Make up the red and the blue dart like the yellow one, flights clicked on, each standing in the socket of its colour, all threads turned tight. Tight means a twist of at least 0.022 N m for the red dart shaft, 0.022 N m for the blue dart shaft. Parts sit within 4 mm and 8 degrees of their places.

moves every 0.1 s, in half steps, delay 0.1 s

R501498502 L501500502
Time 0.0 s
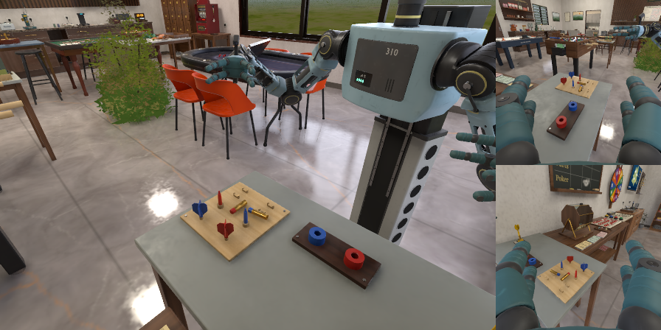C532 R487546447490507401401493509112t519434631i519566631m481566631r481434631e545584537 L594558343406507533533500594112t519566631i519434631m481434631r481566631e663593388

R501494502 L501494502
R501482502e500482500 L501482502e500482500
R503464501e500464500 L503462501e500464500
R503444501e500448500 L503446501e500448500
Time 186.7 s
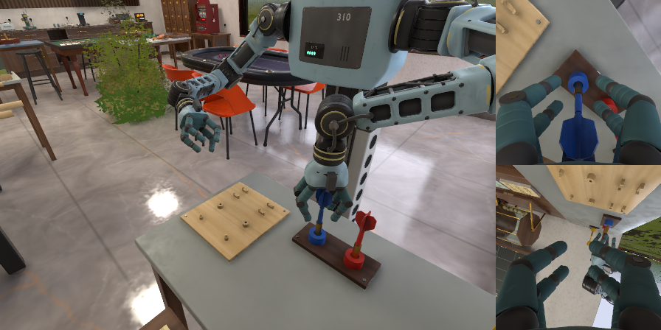C532 R471580407546536419576530557025t519479631i519521631m481521631r481479631e479561520 L540600360500600500600500499041t519529631i519471631m481472631r481529631e610518345

L502536499
L501534502
L503534501
L504536500
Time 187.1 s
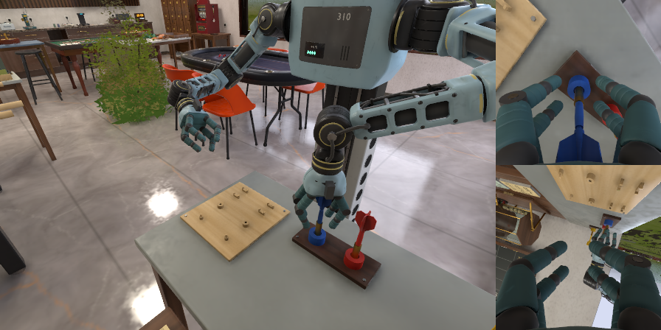C532 R472580407546536419576530557025t519479631i519521631m481521631r481479631e479561520 L539604360500600499600500499041t519529631i519472631m481472631r481529631e609520345

L503530498
hold
hold
hold
L507512500
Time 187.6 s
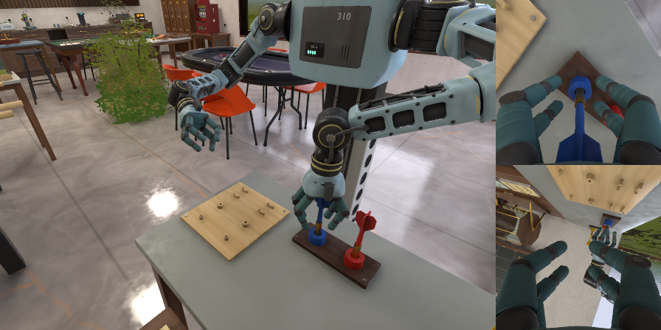C532 R472580407546536419576530557025t519479631i519521631m481521631r481479631e479561520 L539605360499600498600501499041t519529631i519472631m481472631r481529631e608521345

L507492500
L506454498
L503414501e518464498
L502376503e522448498
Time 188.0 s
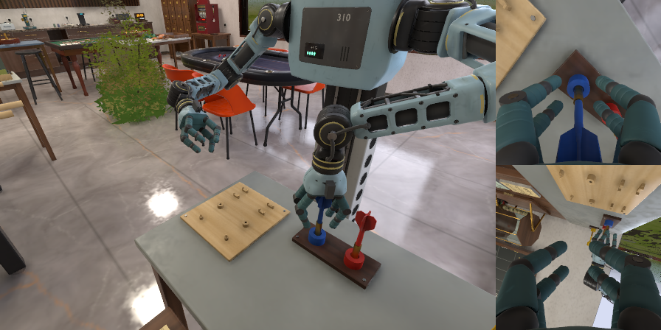C532 R471580406546536419577530557025t519479631i519521631m481521631r481479631e479561520 L539602359500600500600500499041t519529631i519472631m481472631r481529631e609520345

L503364508e517448501
L497370514494500499500e503452501
L489386524486500500500e484452501
L474412545470500498500e447458498
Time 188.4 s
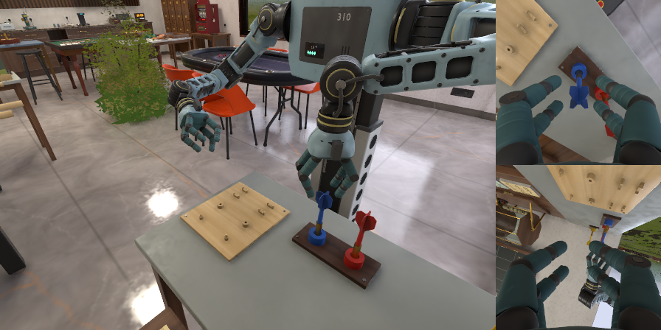C532 R472580407546536419576530557025t519479631i519521631m481521631r481479631e479561520 L539582360499600499600501499041t519529631i519472631m481472631r481529631e613512345

L460436568454500498500e404456502
L450456586445500499500
L447468588442500501500
L457478574452500502500
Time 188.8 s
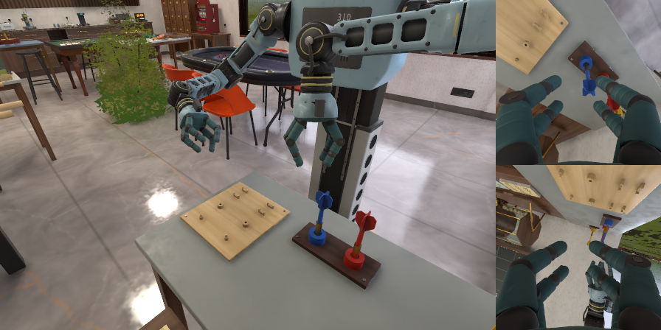C532 R471580407546536419576530557025t519479631i519521631m481521631r481479631e479561520 L533569371500596472600500499041t519529631i519472631m481472631r481529631e600505345

L470486554463500502500
L486492530479500501500
hold
hold
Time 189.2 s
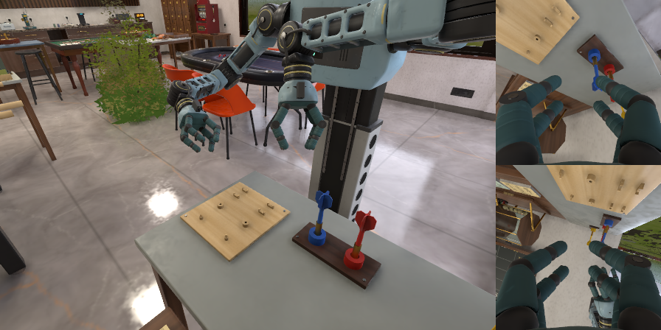C532 R471580407546536419577530557025t519479631i519521631m481521631r481479631e479561520 L527566379500588453600500499041t519529631i519472631m481472631r481529631e580501351

hold
hold
hold
hold
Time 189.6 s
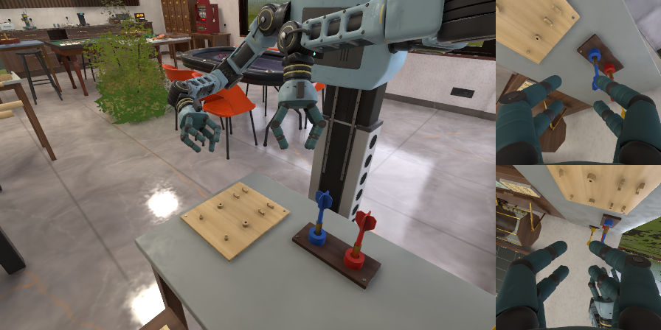C532 R471580407546536419576530557025t519479631i519521631m481521631r481479631e479561520 L527566379499588453600500499041t519529631i519472631m481472631r481529631e579501351

hold
hold
hold
hold
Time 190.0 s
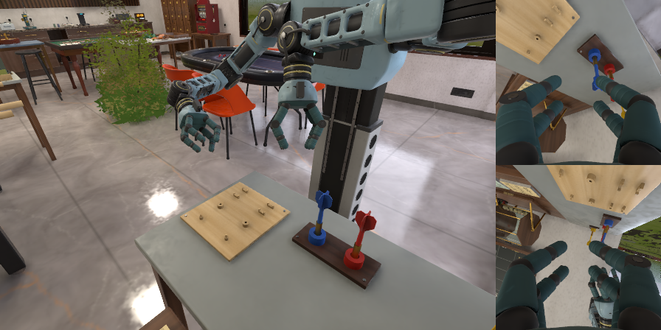C532 R471580407546536419577530557025t519479631i519521631m481521631r481479631e479561520 L527566379499588453600500499041t519529631i519472631m481472631r481529631e579501351

hold
hold
hold
hold
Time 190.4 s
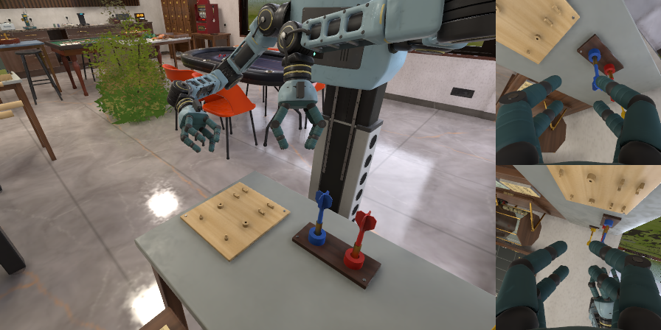C532 R471580407546536419577530557025t519479631i519521631m481521631r481479631e479561520 L527566379499588453600500499041t519529631i519472631m481472631r481529631e579501351

done
